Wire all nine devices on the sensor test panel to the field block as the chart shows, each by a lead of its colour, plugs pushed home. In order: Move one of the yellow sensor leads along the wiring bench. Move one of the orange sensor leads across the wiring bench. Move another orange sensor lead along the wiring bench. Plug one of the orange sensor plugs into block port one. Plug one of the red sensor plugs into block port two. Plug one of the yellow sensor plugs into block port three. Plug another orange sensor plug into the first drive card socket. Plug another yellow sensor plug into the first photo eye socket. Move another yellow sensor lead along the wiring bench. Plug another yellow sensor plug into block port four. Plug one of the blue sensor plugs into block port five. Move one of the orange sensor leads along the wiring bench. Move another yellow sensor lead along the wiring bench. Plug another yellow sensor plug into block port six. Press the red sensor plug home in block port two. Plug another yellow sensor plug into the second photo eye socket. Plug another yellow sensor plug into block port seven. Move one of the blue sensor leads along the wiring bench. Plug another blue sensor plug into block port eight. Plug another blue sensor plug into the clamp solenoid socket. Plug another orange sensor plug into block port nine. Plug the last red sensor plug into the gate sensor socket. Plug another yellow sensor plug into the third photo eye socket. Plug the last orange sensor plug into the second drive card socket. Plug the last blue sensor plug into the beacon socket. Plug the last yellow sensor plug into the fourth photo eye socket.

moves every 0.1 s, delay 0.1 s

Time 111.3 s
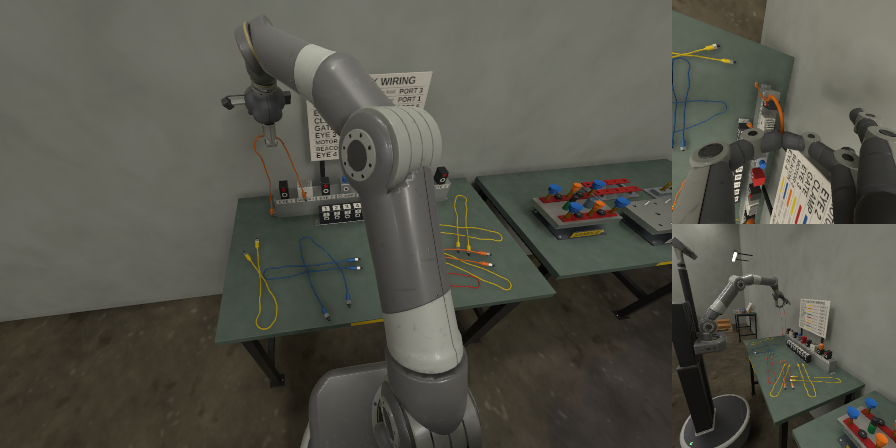C547 R449598434480590540473456586000t500487659i530595677m500506661r470595677e516546323 E492547

hold
hold
hold
hold
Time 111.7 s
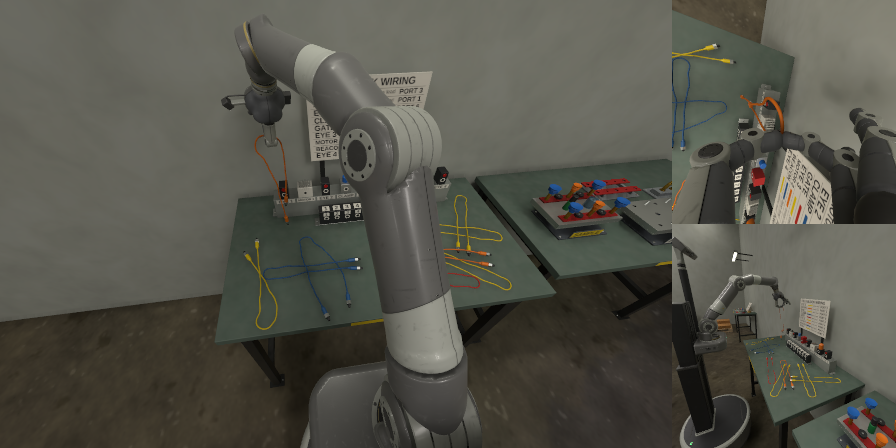C547 R449598434480590540473456586000t500487659i530595677m500506661r470595677e516546323 E492547

hold
hold
hold
hold
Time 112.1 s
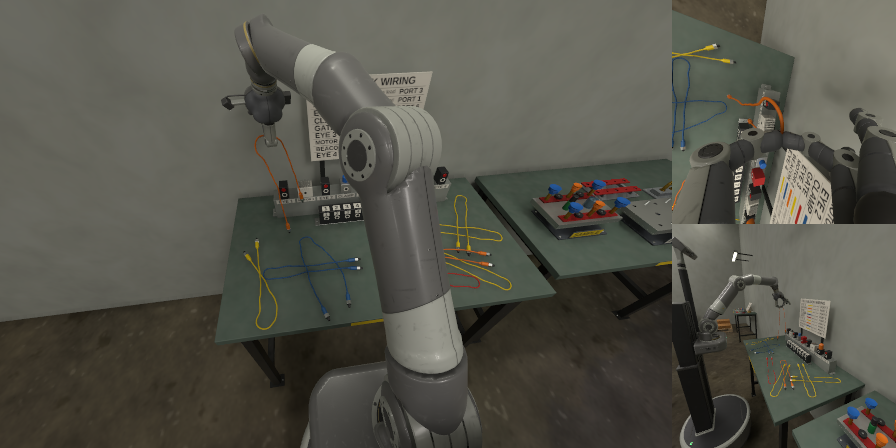C547 R449598433480590540473456586000t500487659i530595677m500506661r470595677e516546323 E492547

hold
hold
hold
hold
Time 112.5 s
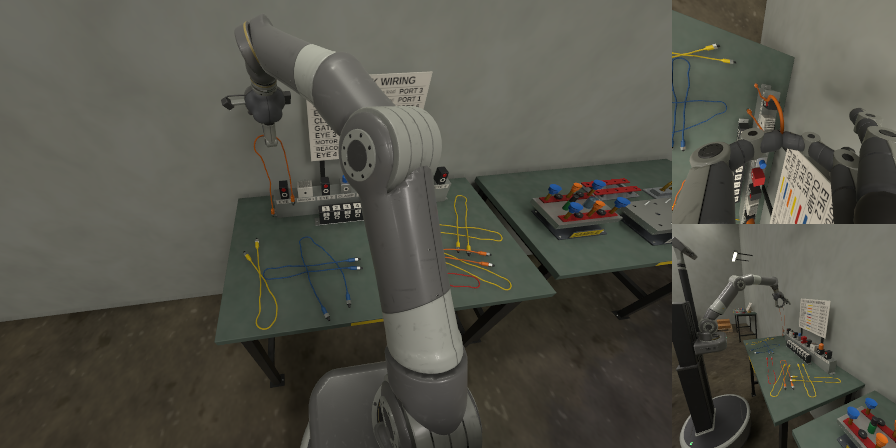C547 R449598433480590540473456586000t500487659i530595677m500506661r470595677e516546323 E492547

hold
hold
hold
hold
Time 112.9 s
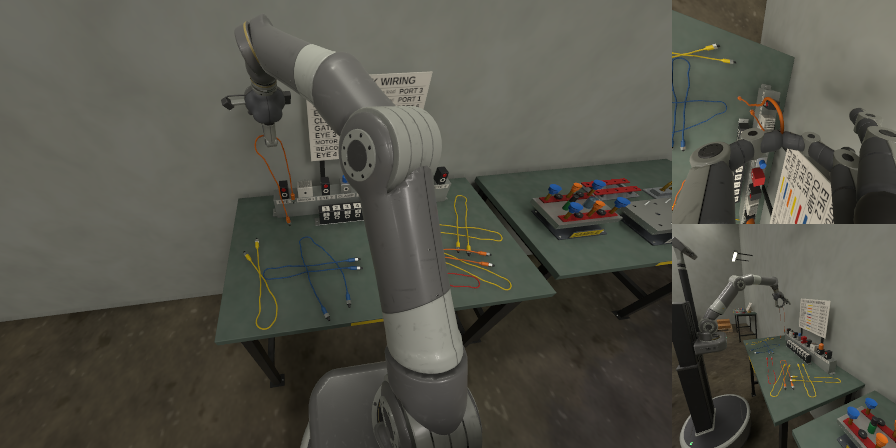C547 R449598434480590540473456586000t500487659i530595677m500506661r470595677e516546323 E492547

hold
hold
hold
hold
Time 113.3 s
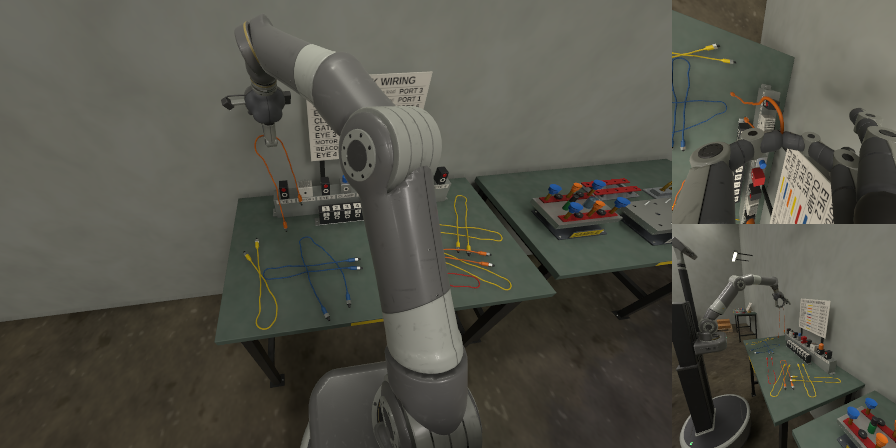C547 R449598433480590540473456586000t500487659i530595677m500506661r470595677e516546323 E492547

hold
hold
hold
hold
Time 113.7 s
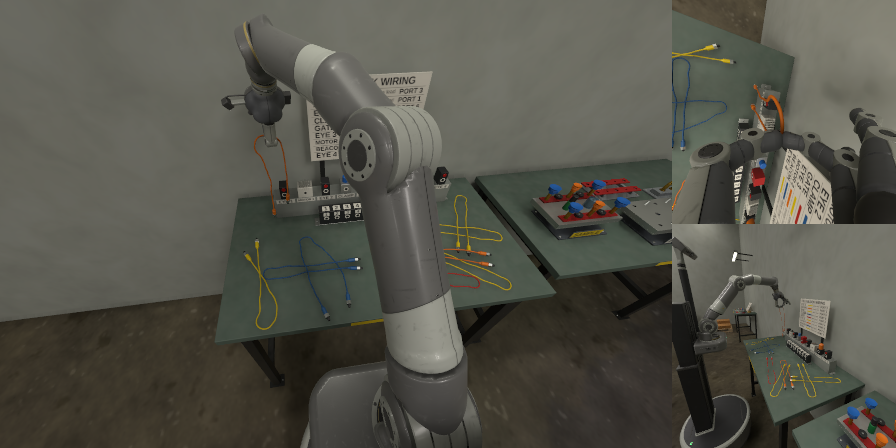C547 R449598434480590540473456586000t500487659i530595677m500506661r470595677e516546323 E492547

hold
hold
hold
hold
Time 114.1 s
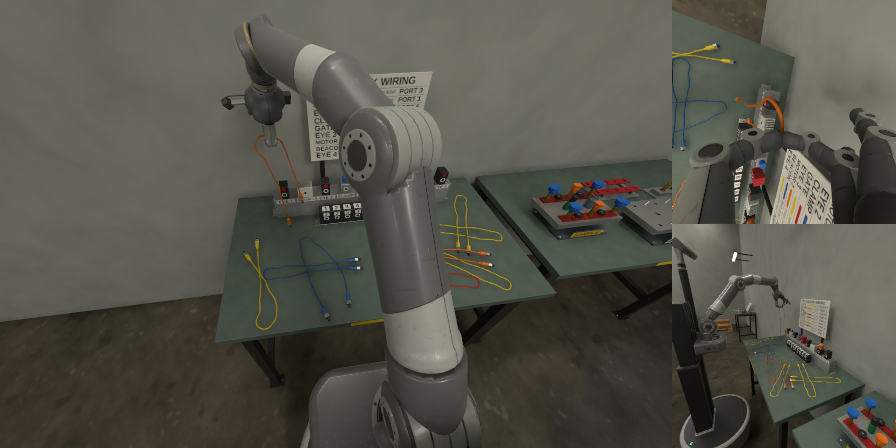C547 R449598434480590540473456586000t500487659i530595677m500506661r470595677e516546323 E492547

hold
hold
hold
hold
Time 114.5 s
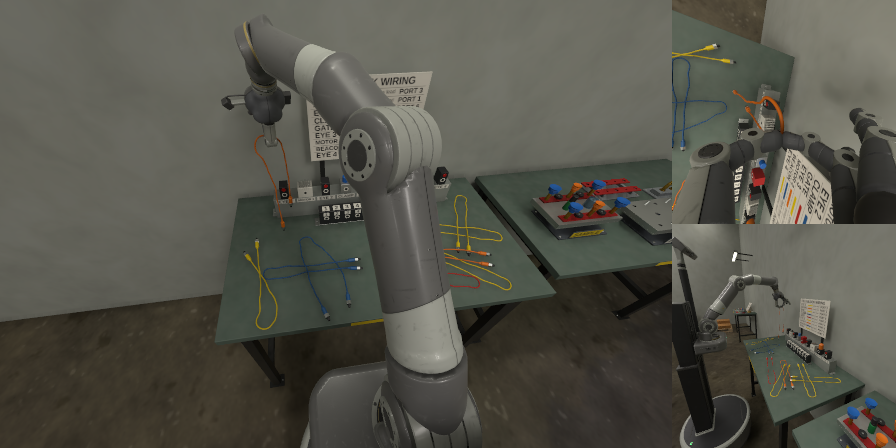C547 R449598433480590540473456586000t500487659i530595677m500506661r470595677e516546323 E492547

hold
hold
hold
hold
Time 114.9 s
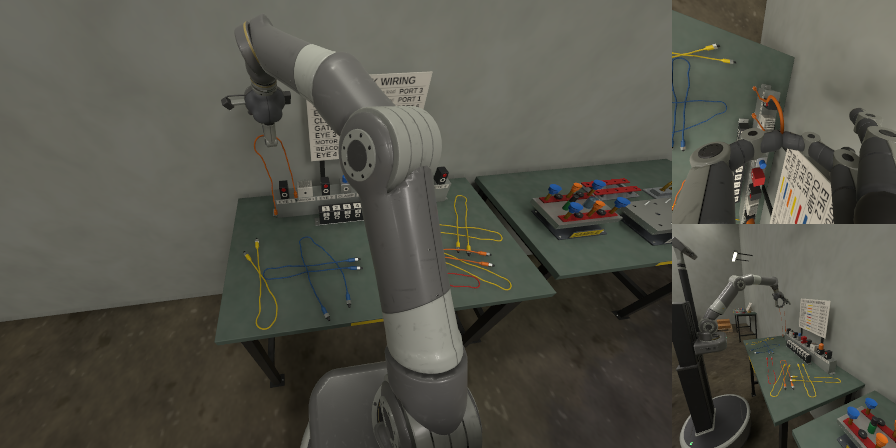C547 R449598434480590540473456586000t500487659i530595677m500506661r470595677e516546323 E492547

hold
hold
hold
hold
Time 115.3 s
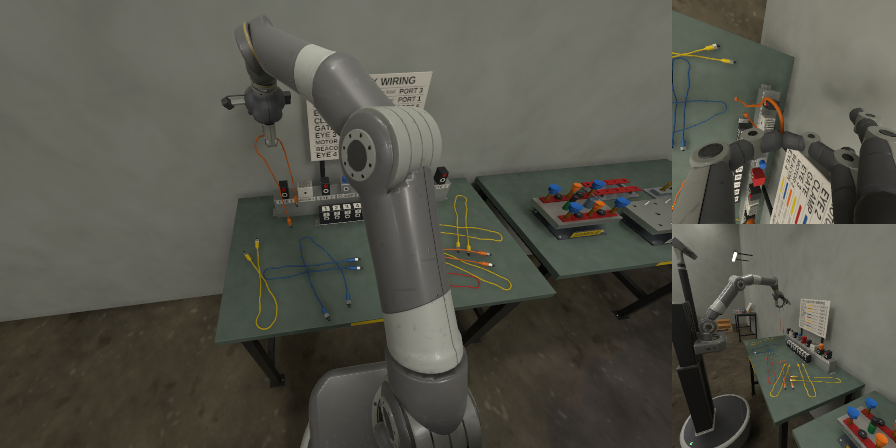C547 R449598434480590540473456586000t500487659i530595677m500506661r470595677e516546323 E492547

hold
hold
hold
hold
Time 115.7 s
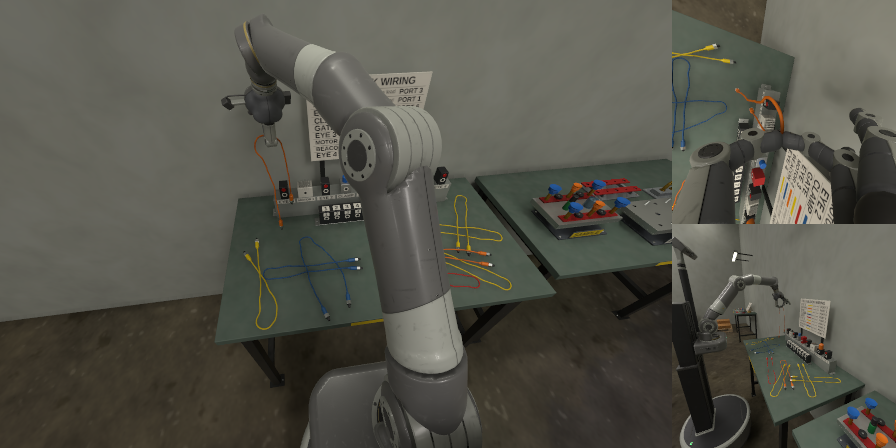C547 R449598433480590540473456586000t500487659i530595677m500506661r470595677e516546323 E492547

hold
hold
hold
hold
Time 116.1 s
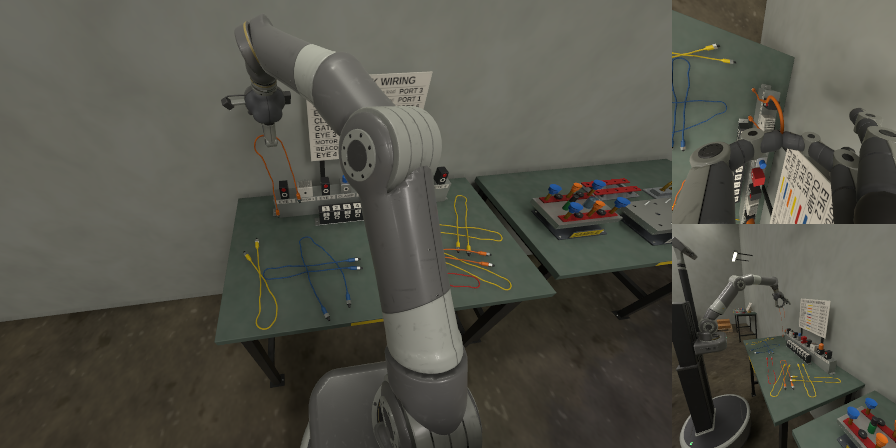C547 R449598434480590540473456586000t500487659i530595677m500506661r470595677e516546323 E492547

hold
hold
hold
hold
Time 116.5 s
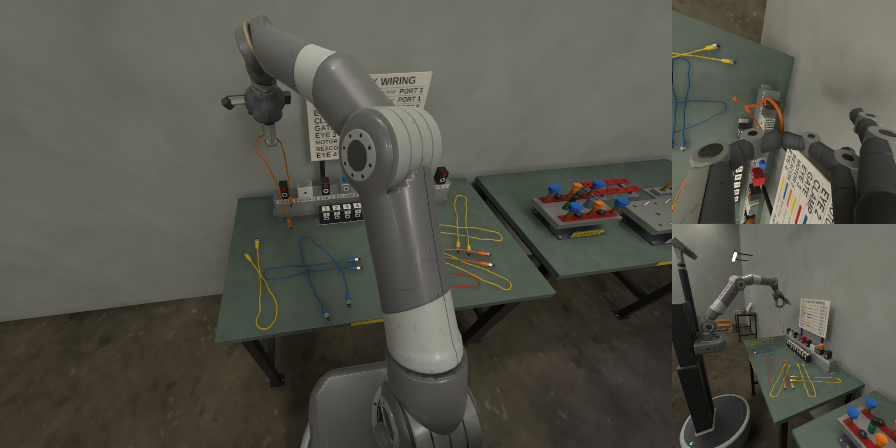C547 R449598433480590540473456586000t500487659i530595677m500506661r470595677e516546323 E492547

hold
hold
hold
hold
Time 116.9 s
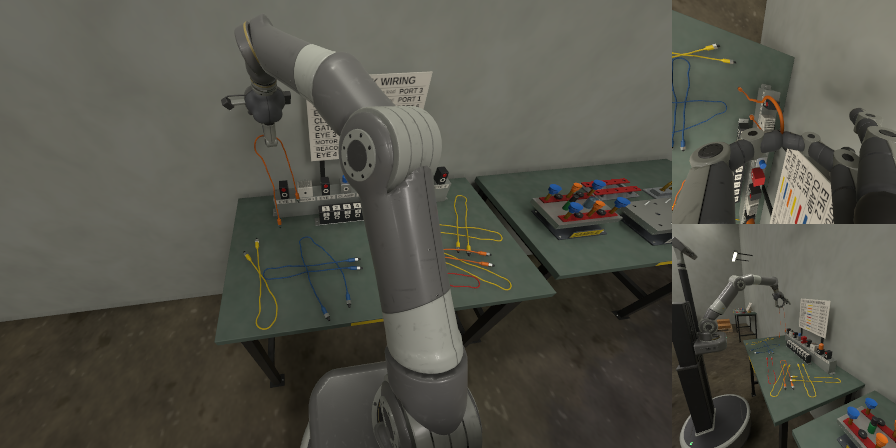C547 R449598434480590540473456586000t500487659i530595677m500506661r470595677e516546323 E492547

hold
hold
hold
hold
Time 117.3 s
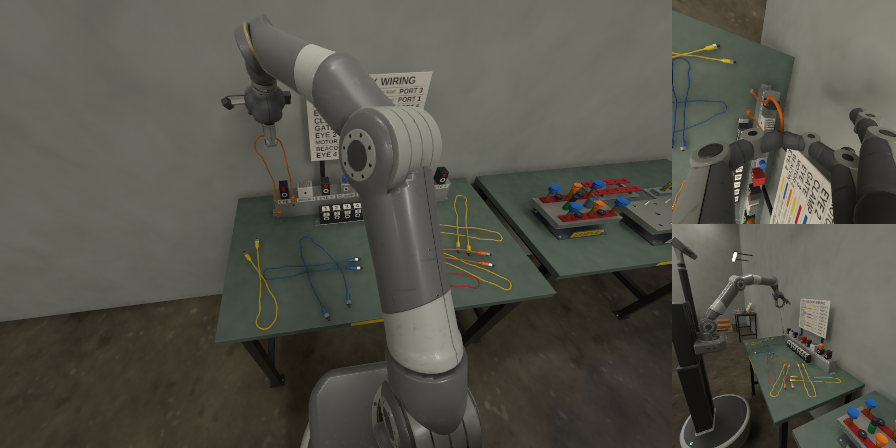C547 R449598434480590540473456586000t500487659i530595677m500506661r470595677e516546323 E492547

hold
hold
hold
hold
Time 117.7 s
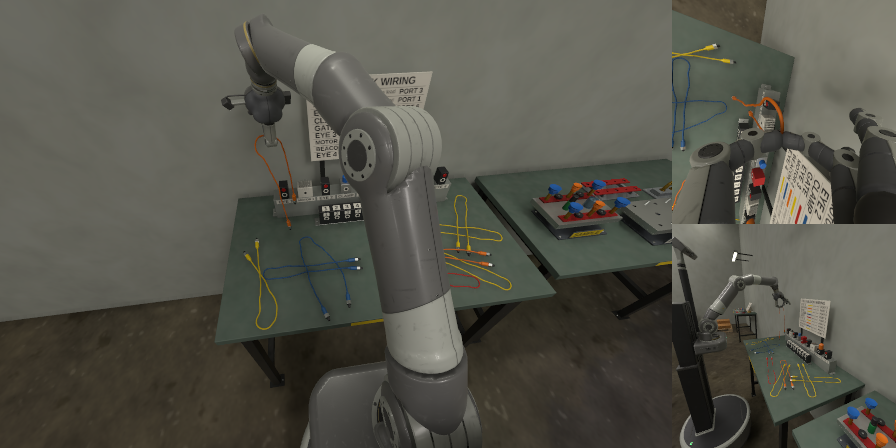C547 R449598434480590540473456586000t500487659i530595677m500506661r470595677e516546323 E492547

hold
hold
hold
hold
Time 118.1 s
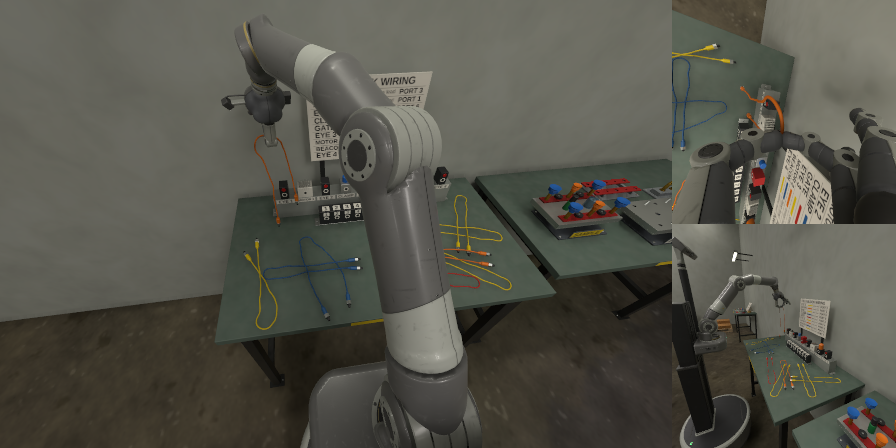C547 R449598433480590540473456586000t500487659i530595677m500506661r470595677e516546323 E492547

hold
hold
hold
hold
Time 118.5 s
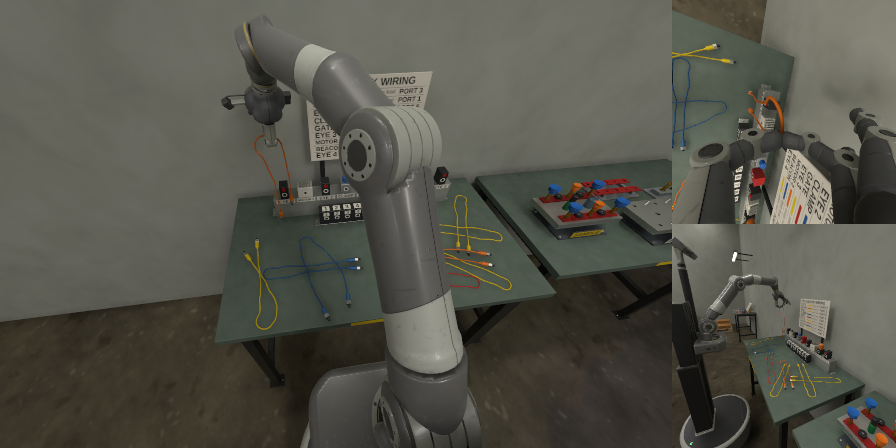C547 R449598434480590540473456586000t500487659i530595677m500506661r470595677e516546323 E492547

hold
hold
hold
hold
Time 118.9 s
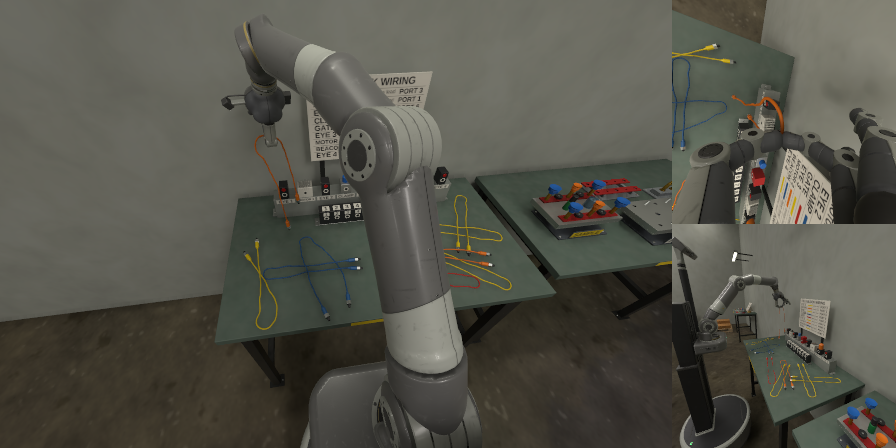C547 R449598434480590540473456586000t500487659i530595677m500506661r470595677e516546323 E492547

hold
hold
hold
hold
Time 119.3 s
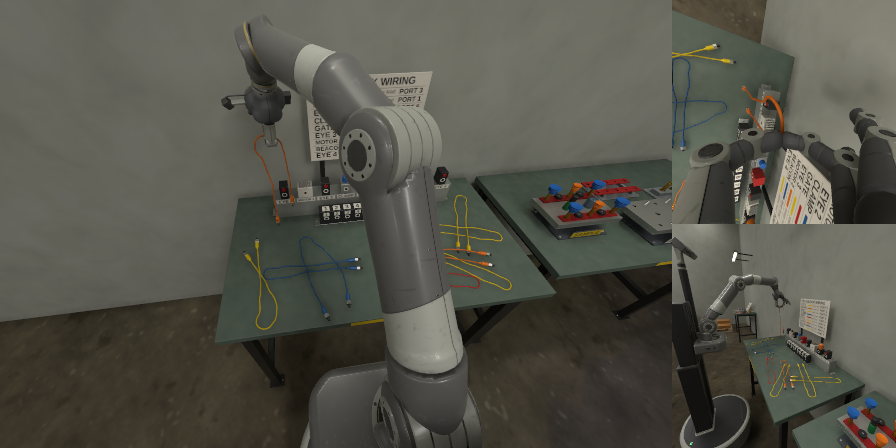C547 R449598434480590540473456586000t500487659i530595677m500506661r470595677e516546323 E492547

hold
hold
hold
hold
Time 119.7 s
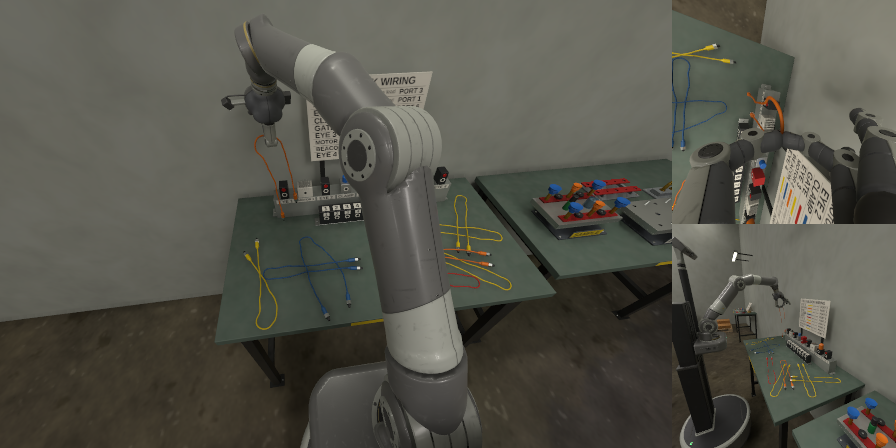C547 R449598434480590540473456586000t500487659i530595677m500506661r470595677e516546323 E492547

hold
hold
hold
hold
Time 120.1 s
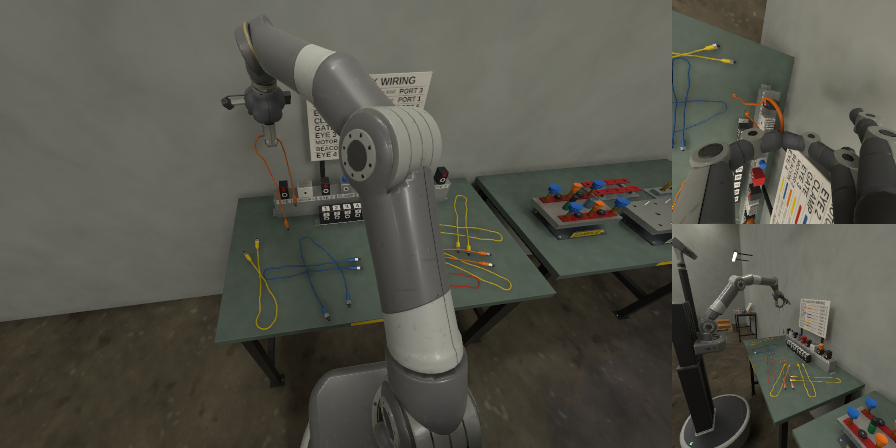C547 R449598434480590540473456586000t500487659i530595677m500506661r470595677e516546323 E492547

hold
hold
hold
hold
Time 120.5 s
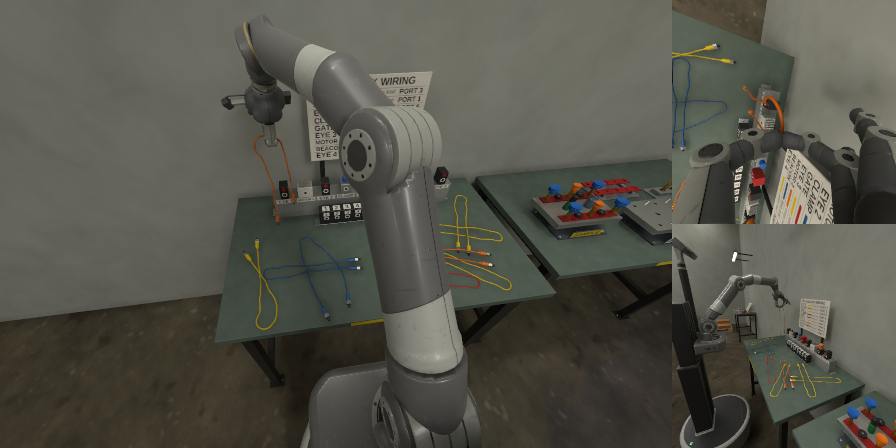C547 R449598434480590540473456586000t500487659i530595677m500506661r470595677e516546323 E492547

hold
hold
hold
hold
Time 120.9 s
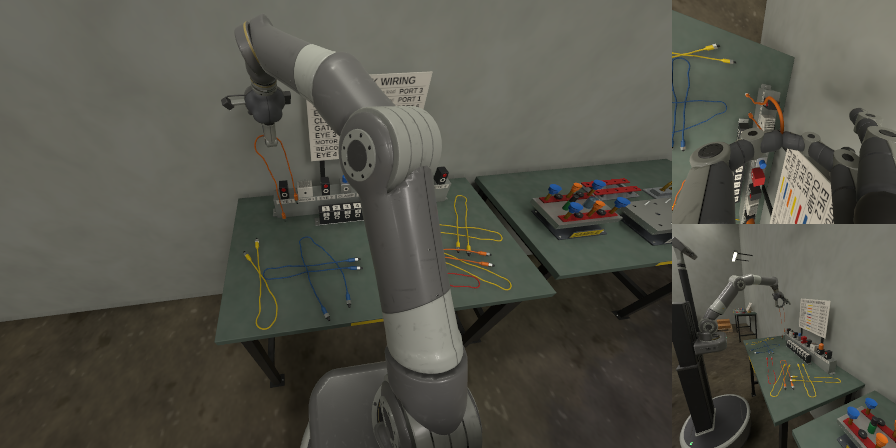C547 R449598434480590540473456586000t500487659i530595677m500506661r470595677e516546323 E492547

hold
hold
hold
hold
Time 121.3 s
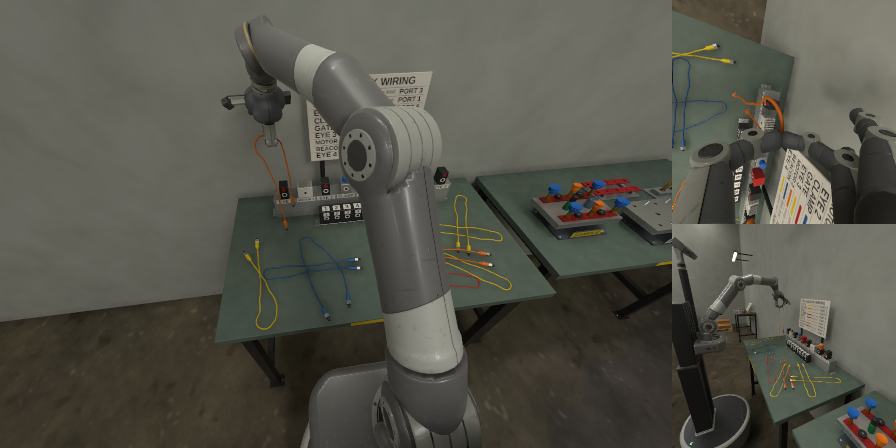C547 R449598434480590540473456586000t500487659i530595677m500506661r470595677e516546323 E492547

hold
hold
hold
hold
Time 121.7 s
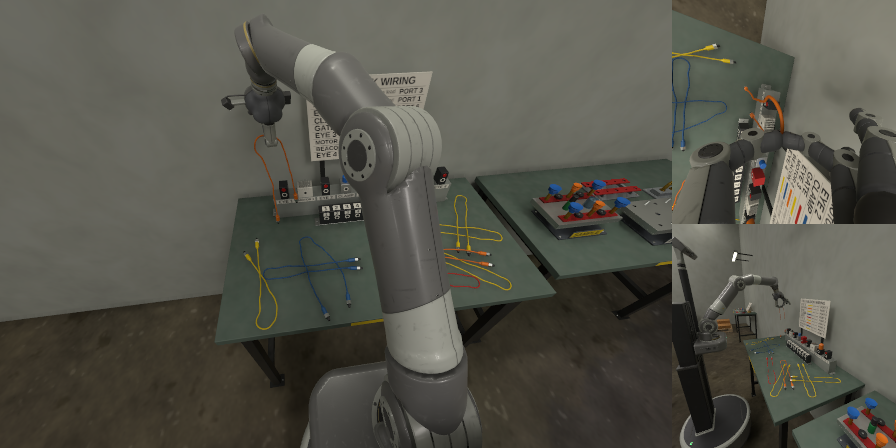C547 R449598434480590540473456586000t500487659i530595677m500506661r470595677e516546323 E492547

hold
hold
hold
hold
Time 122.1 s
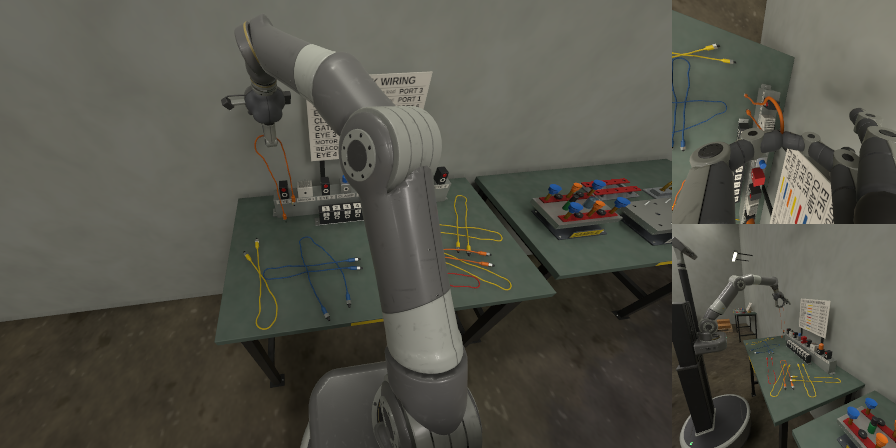C547 R449598434480590540473456586000t500487659i530595677m500506661r470595677e516546323 E492547

hold
hold
hold
hold
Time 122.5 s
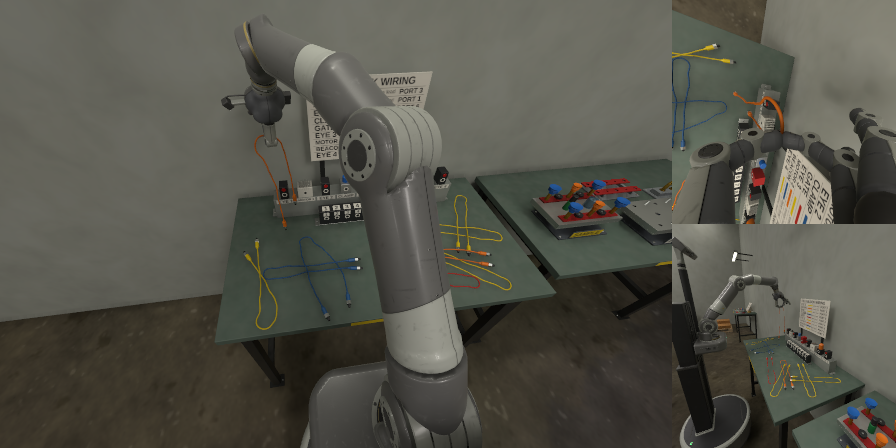C547 R449598434480590540473456586000t500487659i530595677m500506661r470595677e516546323 E492547

hold
hold
hold
hold
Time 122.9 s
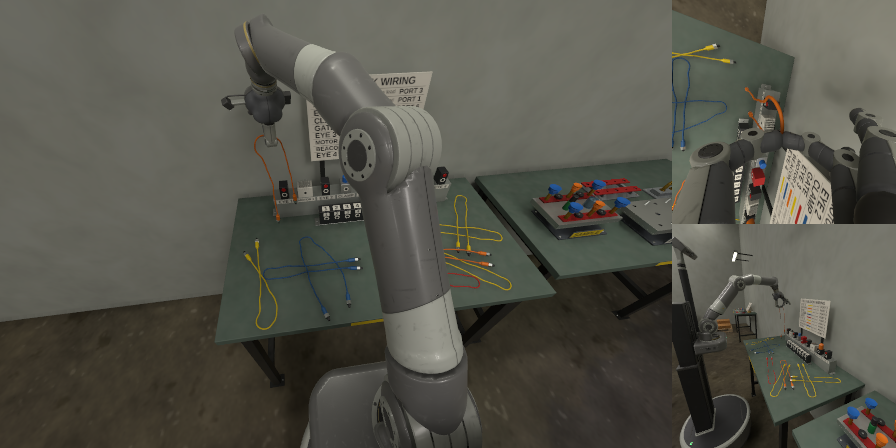C547 R449598434480590540473456586000t500487659i530595677m500506661r470595677e516546323 E492547

hold
hold
hold
hold
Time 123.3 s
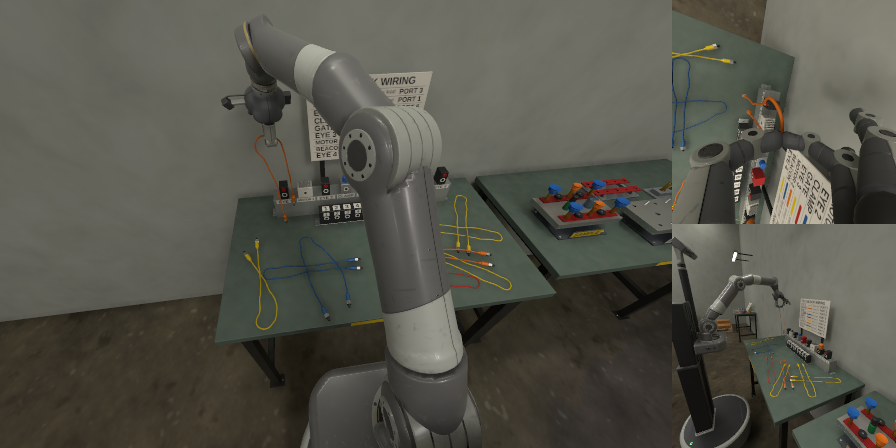C547 R449598434480590540473456586000t500487659i530595677m500506661r470595677e516546323 E492547

hold
hold
hold
hold
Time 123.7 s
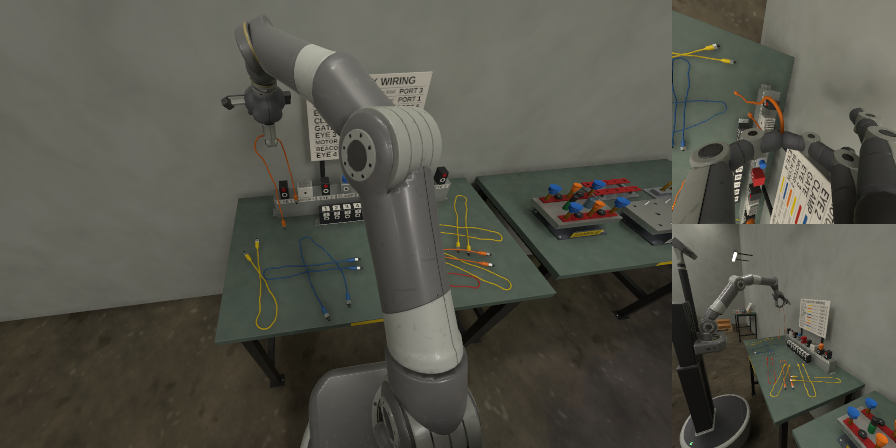C547 R449598434480590540473456586000t500487659i530595677m500506661r470595677e516546323 E492547

hold
hold
hold
hold
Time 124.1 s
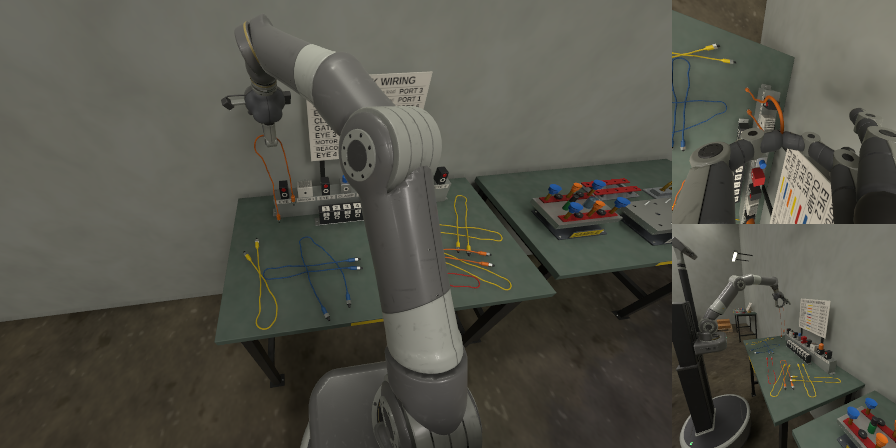C547 R449598434480590540473456586000t500487659i530595677m500506661r470595677e516546323 E492547

hold
hold
hold
hold
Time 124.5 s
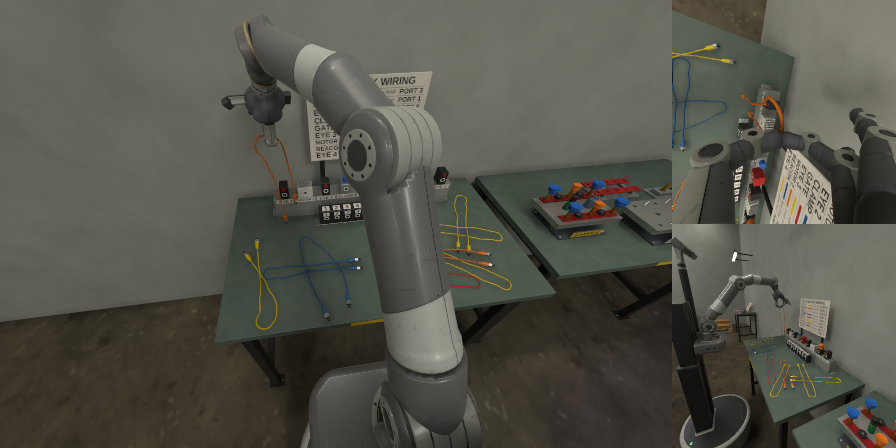C547 R449598434480590540473456586000t500487659i530595677m500506661r470595677e516546323 E492547

hold
hold
hold
hold
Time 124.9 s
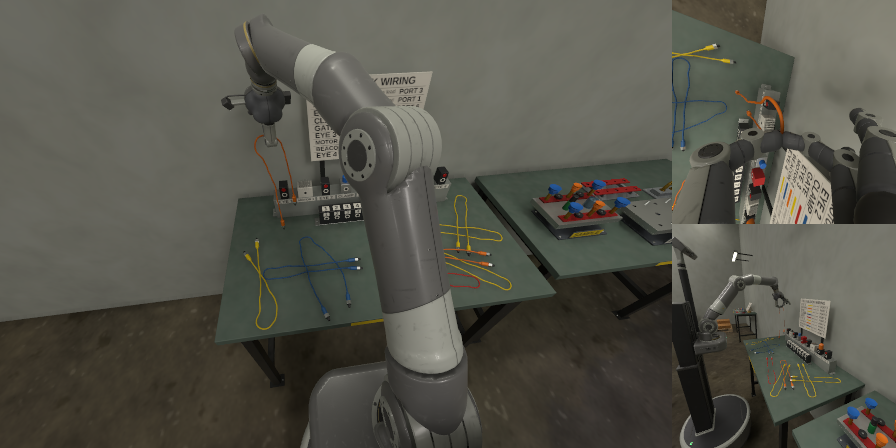C547 R449598434480590540473456586000t500487659i530595677m500506661r470595677e516546323 E492547

hold
hold
hold
hold
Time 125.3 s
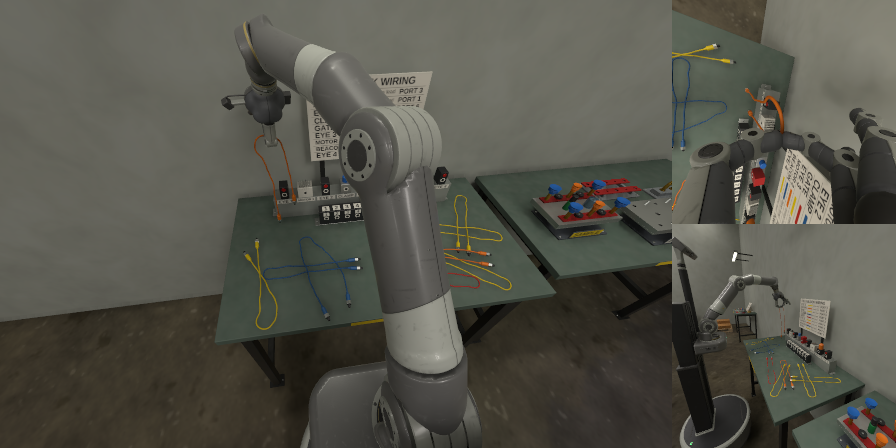C547 R449598434480590540473456586000t500487659i530595677m500506661r470595677e516546323 E492547

hold
hold
R497502499
R492505498499501499500
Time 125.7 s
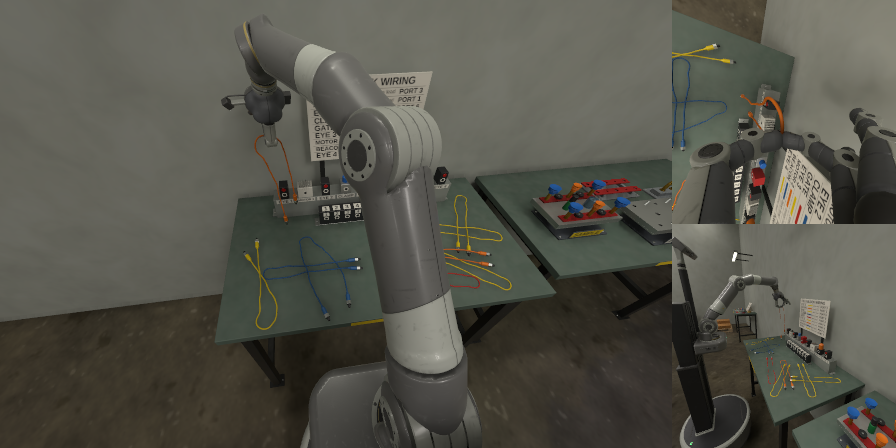C547 R449599433480590540473456586000t500487659i530595677m500506661r470595677e516546323 E492547

R487510497499501498500
R483515494499501497500
R486521488498501497500
R491525480497501497500
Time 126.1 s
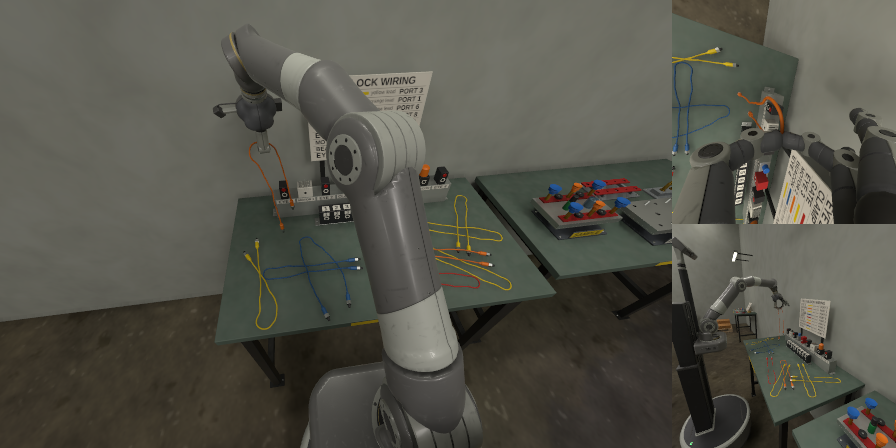C547 R443606430484591538473459587000t500487659i530595677m500506661r470595677e511548324 E492547

R499530473497501497500
R504533467498501497500e510486485
R506536464497500497500e510486484
R507536464497500497500e506488485
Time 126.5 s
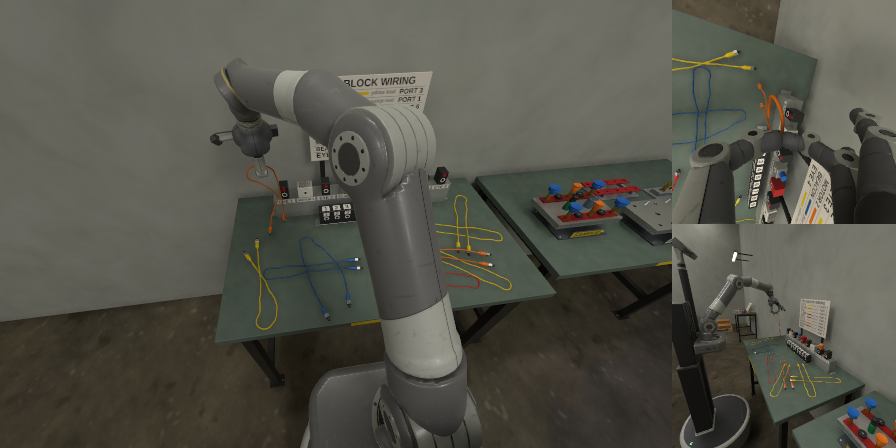C547 R443621416489593534472464589000t500487659i530595677m500506661r470595677e514543318 E492547

R507536465496501497500e504491486
R507536464496501497500
R507536464496501497500
R507536465497500497500
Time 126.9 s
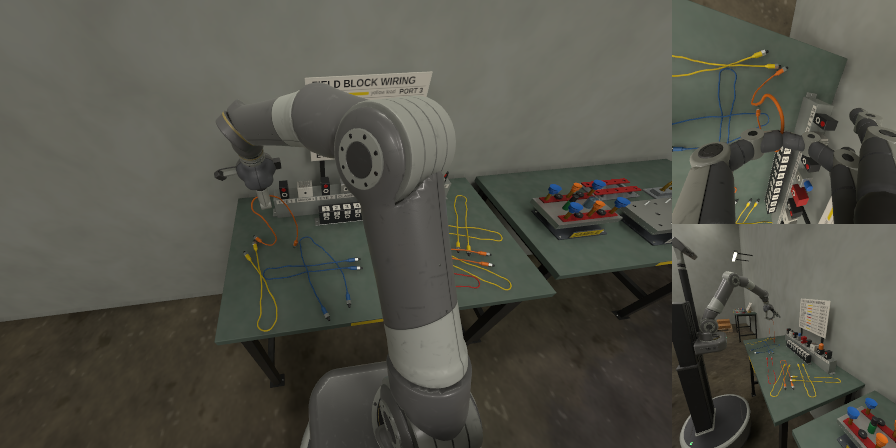C547 R446637400493595530472470591000t500487659i530595677m500506661r470595677e515539312 E492547

R507536465497500497500
R508536465497500497500
R509535466497500498500
R511534467497501498500
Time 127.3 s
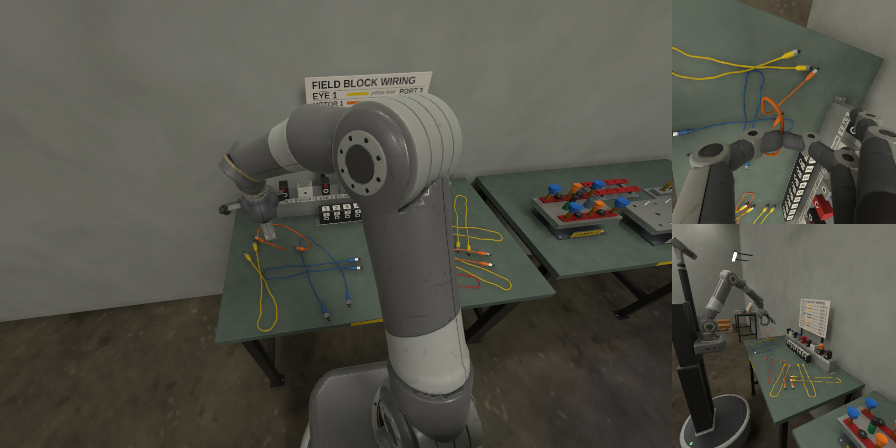C547 R449651387497596526471474592000t500487659i530594677m500506661r470595677e514537309 E492547

R513533468497501499500
R513533469498500499500
R514533469498500499500
R514533469
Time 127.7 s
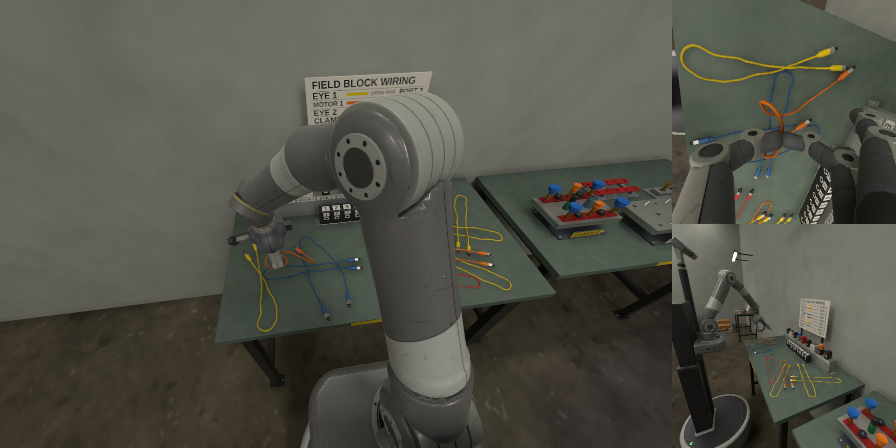C547 R454666372499597523471477593000t500487659i530595677m500506661r470595677e513536306 E492547

R514532470498500500500
R514532469
R514533469498499499500
R514532470498500499500
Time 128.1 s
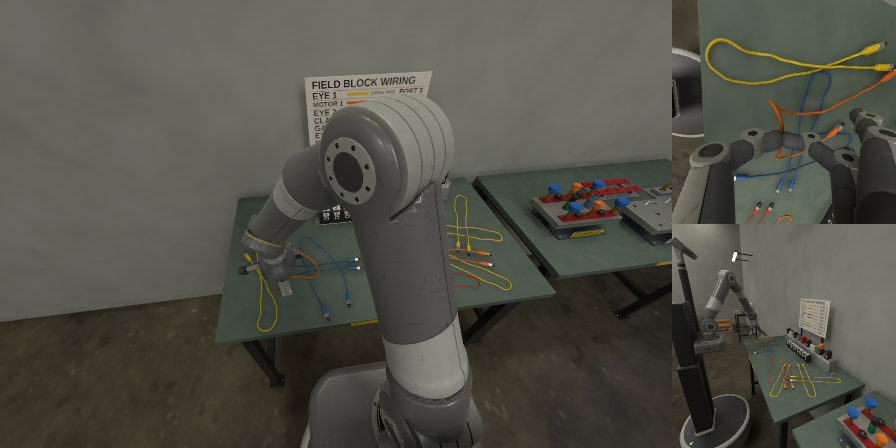C547 R461683357499598520471480593000t500487659i530595677m500506661r470595677e510537306 E492547

R513530473498500500500
R512527475498500500500
R511524479498500499500
R510521484498500499500
